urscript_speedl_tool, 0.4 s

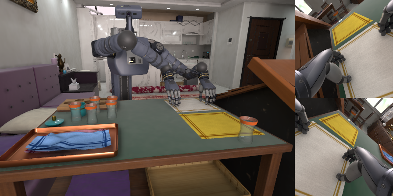R 163 270 915, 6 100 -1, 20 -2 -98, 56, tips 15 11 124, 21 82 125, 4 83 125, -13 83 122, -27 85 109. L 344 271 952, -5 100 -3, -20 2 98, 57, tips 15 -11 125, 21 -82 126, 4 -83 125, -13 -83 122, -28 -85 109. Base. Camera 286, 0 26 97, 100 0 0

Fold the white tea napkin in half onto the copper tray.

speedl(in_tool([0.000, 0.000, 0.009, 0.00, 0.00, 0.00]), a=5) # right
rq_move(107) # right
set_thumb([0.002, -0.001, 0.000]) # right
set_index([0.000, 0.000, 0.000]) # right
set_middle([0.000, 0.000, 0.000]) # right
set_ring([0.000, -0.006, 0.000]) # right
set_little([0.000, -0.004, 0.000]) # right
speedl(in_tool([0.000, 0.000, 0.008, 0.00, 0.00, 0.00]), a=5) # left
rq_move(106) # left
set_thumb([-0.001, -0.003, 0.000]) # left
set_index([0.000, 0.002, 0.000]) # left
set_middle([0.000, 0.003, 0.001]) # left
set_ring([0.000, 0.004, 0.000]) # left
set_little([0.000, 0.003, 0.000]) # left
set_base([0.000, 0.000, 0.000])
